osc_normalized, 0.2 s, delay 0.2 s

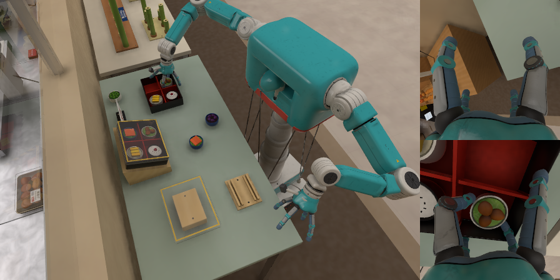R 402 -514 37, 15 -8 -99, -68 -73 -5, 65, tips 0 -41 123, 85 0 118, 0 38 123, -76 0 122. L 414 467 154, 57 16 -81, 5 -99 -16, 126, tips 0 73 123, 73 0 123, 0 -73 123, -73 0 123. Base. Camera 805 621 1107, -29 -51 -81, -84 54 -3

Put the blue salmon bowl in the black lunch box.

[0.025, -0.010, 0.153, -0.029, -0.030, 0.042, -0.04, 0.000, 0.000, 0.000, 0.019, 0.000, -0.013, 0.000, 0.000, 0.000, -0.037, 0.000, -0.025, 0.000, 0.000, 0.000, 0.000, 0.000, 0.000, -1.00, 0.000, 0.000, 0.000, 0.000, 0.000, 0.000, 0.000, 0.000, 0.000, 0.000, 0.000, 0.000, 0.000, 0.000, 0.000]
